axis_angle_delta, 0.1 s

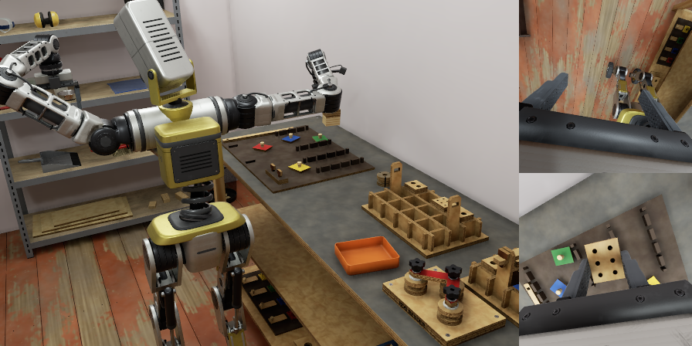R 292 -677 1061, -3 -27 -96, -98 20 -2, 47. L 319 315 1220, 0 0 -100, 0 -100 0, 110. Base. Camera -1508 362 1713, 85 -34 -41, -39 -92 -6

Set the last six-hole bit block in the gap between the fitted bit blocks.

right position: -5.7 -1.6 0.3; rotation: 0.00 0.00 -1.00 8.0; gripper: 3.7
left position: 0.0 0.0 0.0
base: 0.0 0.0 0.0
